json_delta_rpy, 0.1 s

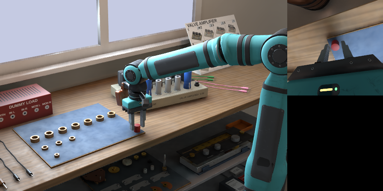R 554 56 36, 0 0 -100, 25 97 0, 39. Camera -352 1100 762, 59 -70 -40, -76 -64 1

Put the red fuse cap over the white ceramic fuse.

{"arm": {"position": {"x": -0.1, "y": 0.4, "z": -0.2}, "rotation": {"roll": 0.0, "pitch": 0.1, "yaw": -0.1}, "grip": 0.28}}
